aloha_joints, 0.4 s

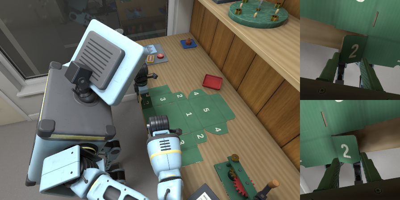R joints 139 46 -97 130 -79 82 -97, 394 -155 54, 1 8 -100, 0 -100 -8, 41. L joints 138 45 -95 129 -79 83 -95, 394 145 55, 1 -8 -100, 1 -100 8, 41. Torso joints 296. Base. Camera 294 -489 816, 14 62 -77, 97 -26 -4
[2.411, 0.777, -1.659, 2.259, -1.379, 1.443, -1.665, 0.38, 2.433, 0.808, -1.687, 2.272, -1.379, 1.434, -1.696, 0.38, 0.296, 0.000, 0.000, 0.000]

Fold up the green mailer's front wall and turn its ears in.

[2.346, 0.916, -1.657, 2.301, -1.420, 1.363, -1.759, 0.36, 2.390, 0.945, -1.706, 2.308, -1.411, 1.344, -1.797, 0.36, 0.296, 0.000, 0.000, 0.000]
